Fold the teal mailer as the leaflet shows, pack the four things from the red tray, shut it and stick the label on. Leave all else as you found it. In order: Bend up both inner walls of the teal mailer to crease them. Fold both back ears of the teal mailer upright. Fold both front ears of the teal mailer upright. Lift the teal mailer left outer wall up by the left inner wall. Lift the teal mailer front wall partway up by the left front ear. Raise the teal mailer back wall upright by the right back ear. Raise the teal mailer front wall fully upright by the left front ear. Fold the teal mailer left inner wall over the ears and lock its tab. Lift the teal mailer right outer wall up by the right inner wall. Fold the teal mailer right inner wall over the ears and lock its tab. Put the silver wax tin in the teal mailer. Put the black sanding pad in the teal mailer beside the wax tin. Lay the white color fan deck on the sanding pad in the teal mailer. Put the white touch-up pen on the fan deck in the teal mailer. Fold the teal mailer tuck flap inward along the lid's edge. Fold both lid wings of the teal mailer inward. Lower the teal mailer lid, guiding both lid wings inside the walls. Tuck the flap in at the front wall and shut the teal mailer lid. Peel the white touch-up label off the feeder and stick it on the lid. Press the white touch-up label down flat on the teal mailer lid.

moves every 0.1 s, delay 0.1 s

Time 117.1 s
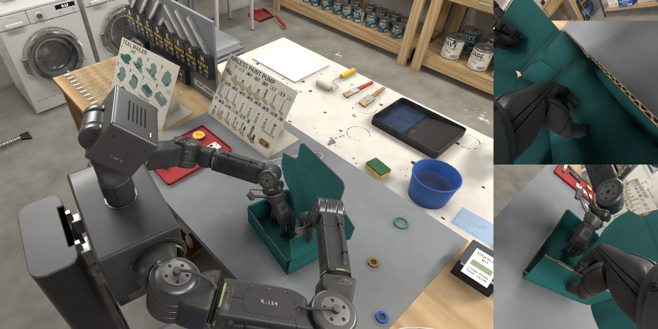C543 R545734420507599487471515595004t512524604i518539603m504541604r489543603l478546593e540684332 L527765451494599509444489582036t513485604i518437605m503436605r490436602l477434592e449709487

R515498475522504508500t501492500i500516502m500511500r500514500l499516498 Lm499497502
R516499474523502507500t501485500i500520502m500519501r501516499l498520498
R516501473523501506500t501481500i500521501m500521501r501517499l499519498
R516502473524501505500t500483500i500521500m500522501r500517500l500515499 Lm499498502
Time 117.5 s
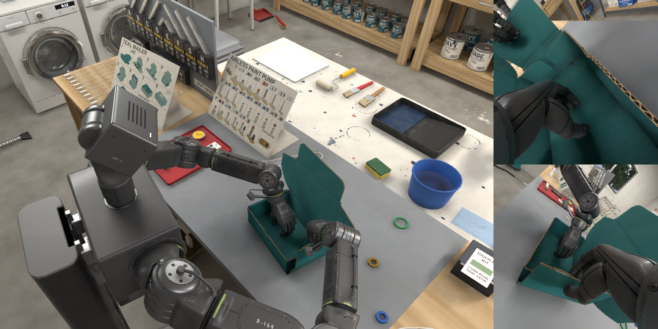C543 R549733414497599511476489597026t513516604i518554605m504554604r489556603l477560592e536688318 L527765451494599509444489582036t513485604i518437605m503436605r490436602l477434592e449709487

R516504473524501505500t500488500i500517500m500517500r500514500l500511499 Li501478499
R515504471523502504500r500512500
R514503466521506502500l500503499
R513502460520511499500t500501500l500502499e472501461
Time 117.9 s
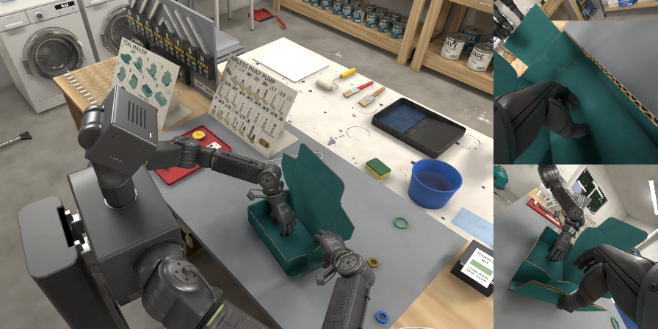C543 R554733406492593537479463590066t513499604i518576605m504577605r490575603l477577591e529692306 L527765451494599509444489582036t513485604i518437605m503436605r490436602l477434592e449709487

R512500456518515497500t500502500i500501500e469497458
R511501454518516497500e466499460 Li502477499
R512510455517515497500e464512469
R513522458518513497500e462529481
